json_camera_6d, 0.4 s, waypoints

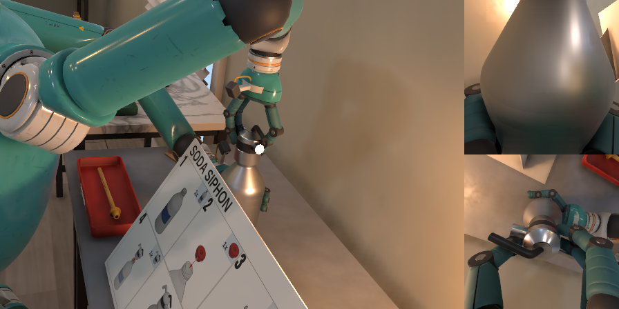R 35 -26 942, -14 88 45, -74 -40 55, 43, tips 0 -31 145, 12 28 146, -12 30 146. L 36 103 983, 59 49 -64, -79 16 -60, 68, tips 0 51 144, 12 -34 146, -12 -34 146. Base. Camera 646, 15 -88 -46
{"right": {"position": [0.035, -0.026, 0.942], "rotation": [-0.662, 0.256, -0.705, -0.736, -0.399, 0.546], "gripper": 0.043, "thumb": [0.000, -0.031, 0.145], "index": [0.012, 0.028, 0.146], "middle": [-0.012, 0.030, 0.146]}, "left": {"position": [0.036, 0.103, 0.983], "rotation": [0.184, -0.858, -0.480, -0.787, 0.164, -0.595], "gripper": 0.068, "thumb": [0.000, 0.051, 0.144], "index": [0.012, -0.034, 0.146], "middle": [-0.012, -0.034, 0.146]}, "base": [0.000, 0.000, 0.000]}

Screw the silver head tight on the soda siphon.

{"right": {"position": [0.037, -0.027, 0.942], "rotation": [-0.735, 0.218, -0.641, -0.664, -0.419, 0.619], "gripper": 0.028, "thumb": [0.000, -0.006, 0.137], "index": [0.012, 0.009, 0.141], "middle": [-0.012, 0.010, 0.141]}, "left": {"position": [0.039, 0.104, 0.984], "rotation": [0.180, -0.860, -0.478, -0.751, 0.193, -0.631], "gripper": 0.053, "thumb": [0.000, 0.030, 0.144], "index": [0.012, -0.016, 0.143], "middle": [-0.012, -0.016, 0.142]}, "base": [0.000, 0.000, 0.000]}
